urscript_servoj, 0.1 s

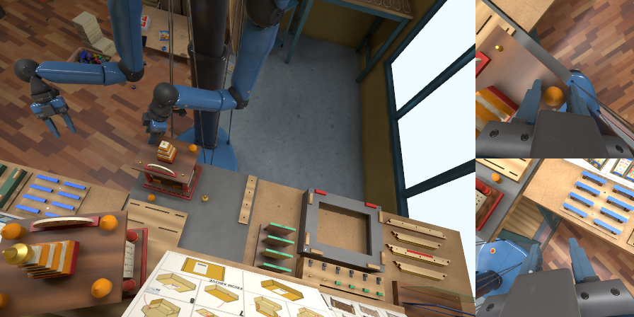R joints 50 2 111 37 -108 -76, 408 -403 986, 44 37 -82, 64 -77 0, 44. L joints -46 0 124 5 -103 -12, 348 -86 1021, 19 -32 -93, -86 -50 0, 41. Torso joints 777. Base. Camera 767 244 1822, -47 1 -89, -22 97 13
servoj([0.8653, 0.0286, 1.9416, 0.6483, -1.8921, -1.3244]) # right
rq_move(136) # right
servoj([-0.7968, 0.0054, 2.1670, 0.0905, -1.7980, -0.2114]) # left
rq_move(144) # left
set_torso([0.777])
set_base([0.000, 0.000, 0.0000])

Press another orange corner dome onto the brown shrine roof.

servoj([0.8629, 0.0274, 1.9418, 0.6477, -1.8899, -1.3232]) # right
servoj([-0.7961, 0.0070, 2.1670, 0.0921, -1.8008, -0.2105]) # left
set_base([0.000, 0.000, -0.0001])
